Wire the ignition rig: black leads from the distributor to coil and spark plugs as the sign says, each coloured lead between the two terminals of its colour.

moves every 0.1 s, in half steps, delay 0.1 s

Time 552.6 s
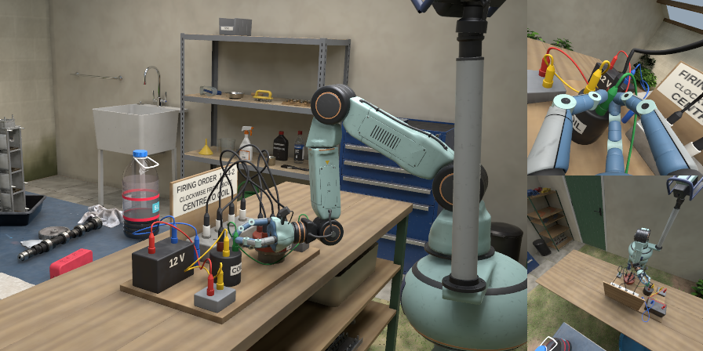C514 R488630607403502475475500597004t500480645i505501647m496501647e548542623

hold
Rt500509495i476488480m523488481
Rt500481499i503504500m495503500
Rt500483498
Rt500482497
Rt500495501m499502500
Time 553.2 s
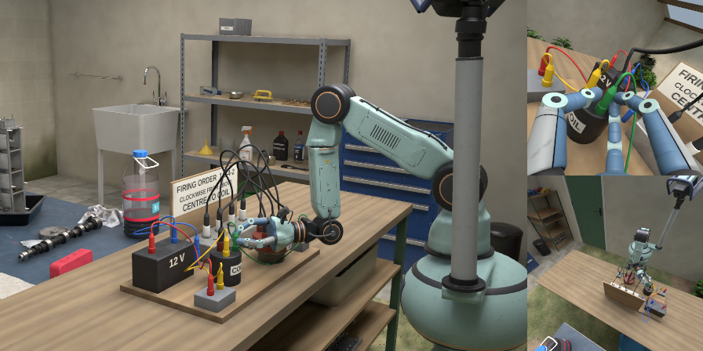C514 R488630607403503475475500597017t500467644i507503646m493503646e548542623

Rt500503503
Rt500507503i501500500
Rt500505502
hold
hold
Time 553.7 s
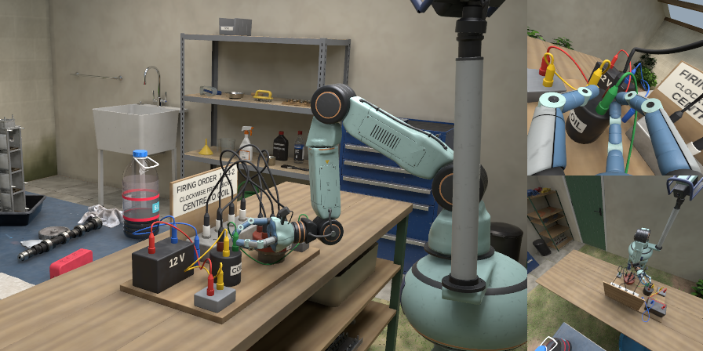C514 R488631607403503475475500597020t500466646i508505647m492505646e548542623

hold
R523496508
R544488515500498500500
R562474510500488500500
R570462499500478500500
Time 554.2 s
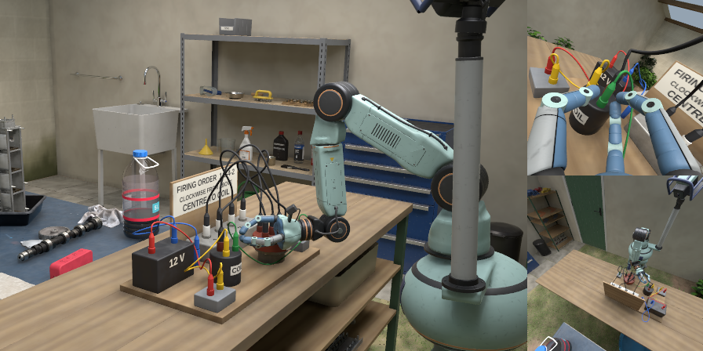C514 R494629609404503473473500596020t500466646i509505647m492505646e550541626

R569450484500470500500
R563446474500466500500
R553448471500470500500
R545454472498474501500
R534464476498480501500
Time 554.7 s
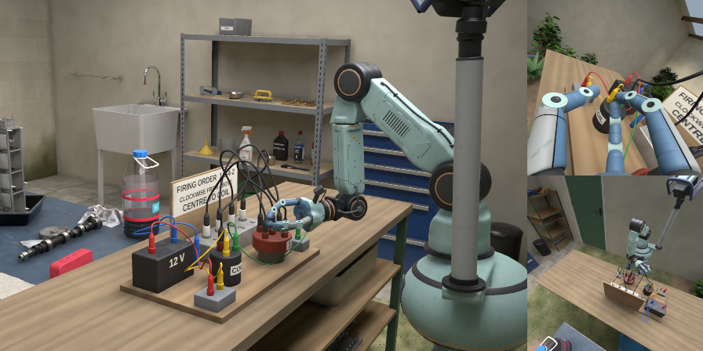C514 R511615603414504450450500586020t500466646i509505647m492505646e564528633

R523474482500488500500
R513486490
hold
R498500501501498502500
hold
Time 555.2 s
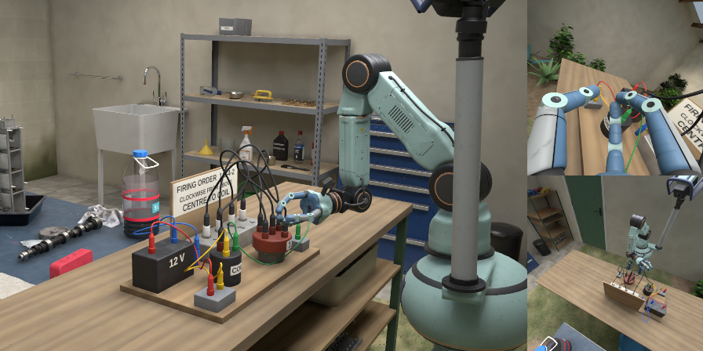C514 R516611599418504443443500582020t500466646i509505647m492505646e569522631

hold
hold
Rt500476500i510506499m490505499
Rt500475501i512507500m488506500
Rt500481502i523513507m477513507
Rt500491502i523513506m477513506
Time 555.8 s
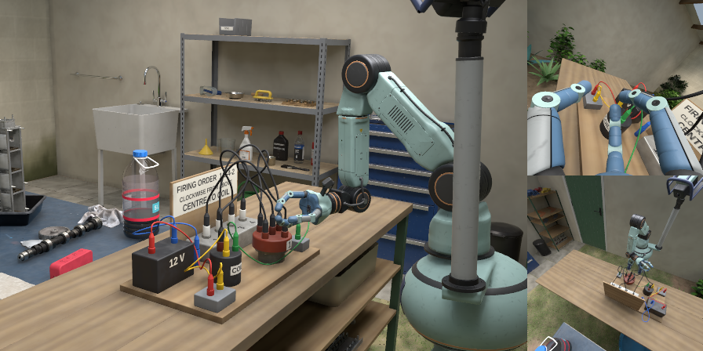C514 R516611599418503443443499582042t500448647i515509646m485508646e569523631

Rt500492501i524514503m477514503
Rt500490501i524514500m476514500
Rt500490500i524514498m476514498
Rt500490499i523513495m477513496
Rt500489498i519511494m481511495
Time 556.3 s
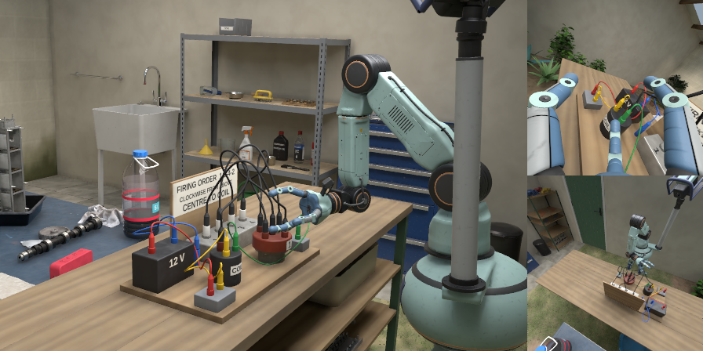C514 R516611599418503443443499582109t500431649i552530652m449529652e569523631

Rt500490498i512507496m487508496
Rt500491498
Rt500496499
Rt500500499
Rt500501500
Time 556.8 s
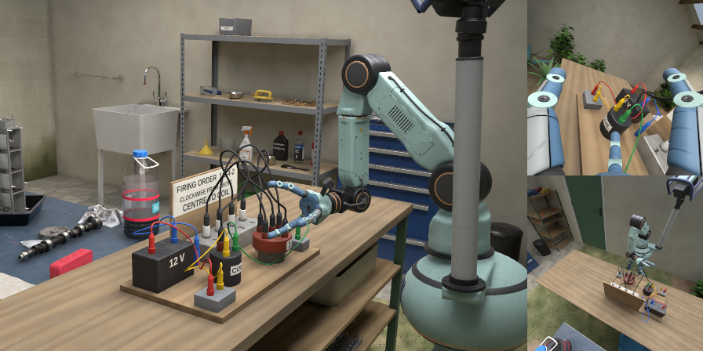C514 R516611599418503443443499582142t500417647i570541647m430541647e569523631

hold
hold
hold
hold
hold
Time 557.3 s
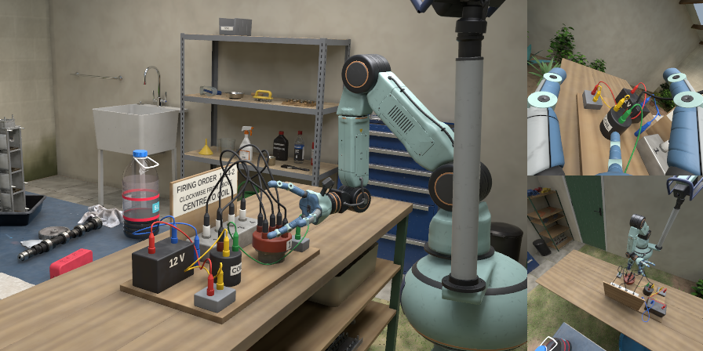C514 R516611599418503443443499582142t500418647i570541647m429541647e569523631

hold
hold
hold
hold
hold
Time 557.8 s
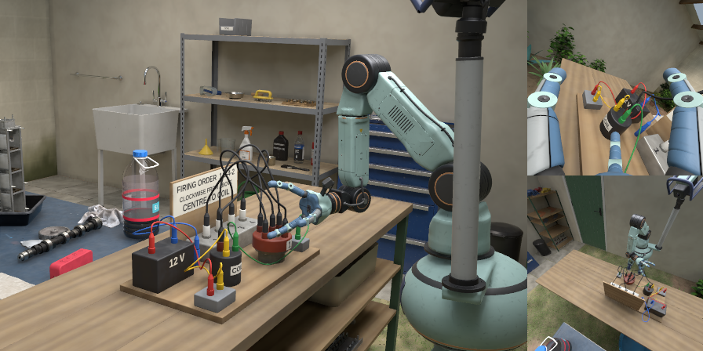C514 R516611599418503443443499582142t500418647i570541647m429541647e569523631

done
